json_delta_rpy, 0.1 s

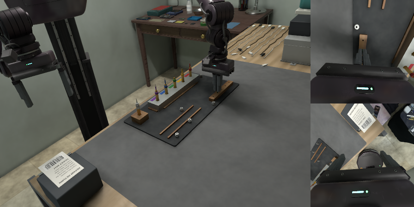R 460 -52 220, 16 7 -99, -16 -98 -10, 110. L 393 528 41, 0 0 -100, -86 -51 0, 2. Base. Camera 1133 91 539, -82 20 -54, 31 94 -13

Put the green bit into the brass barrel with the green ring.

{"left": {"position": {"x": -0.5, "y": -0.3, "z": 4.5}, "grip": 0.00}}
